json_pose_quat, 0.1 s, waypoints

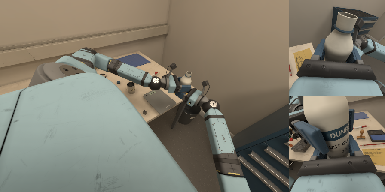R 525 300 182, -19 98 0, 98 19 0, 57. L 534 290 232, 84 -54 -5, -54 -84 -1, 56. Camera 112 67 577, 38 58 -73, 84 -55 0
{"right": {"position": [0.525, 0.300, 0.182], "rotation": [0.546, -0.448, -0.545, -0.451], "gripper": 0.057}, "left": {"position": [0.534, 0.290, 0.232], "rotation": [0.191, 0.695, -0.206, 0.662], "gripper": 0.056}}

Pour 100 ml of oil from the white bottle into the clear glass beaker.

{"right": {"position": [0.526, 0.301, 0.183], "rotation": [0.543, -0.449, -0.547, -0.452], "gripper": 0.094}, "left": {"position": [0.532, 0.290, 0.232], "rotation": [0.193, 0.695, -0.204, 0.662], "gripper": 0.047}}
